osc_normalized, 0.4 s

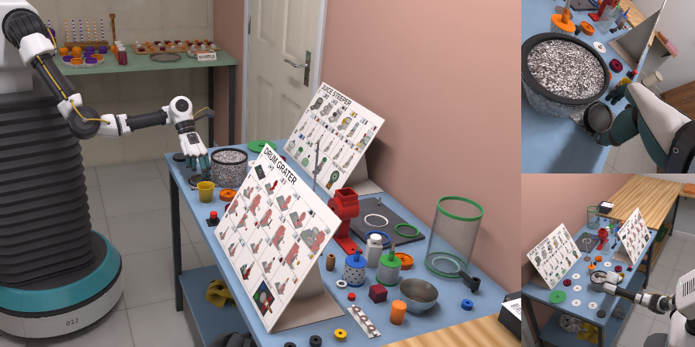R 431 -570 43, 0 0 -100, 0 -100 0, 69, tips 15 6 124, 24 90 126, 6 89 126, -10 40 66, -21 39 59. Base. Camera -221 -1973 822, 48 75 -45, 85 -52 4

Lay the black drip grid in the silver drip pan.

[0.033, 0.428, 0.149, -0.001, -0.004, -0.104, -0.42, 0.000, -0.005, 0.000, 0.000, -0.001, 0.000, 0.000, 0.000, 0.000, 0.000, 0.000, 0.000, 0.000, 0.000, 0.000, 0.000, 0.000, 0.000]
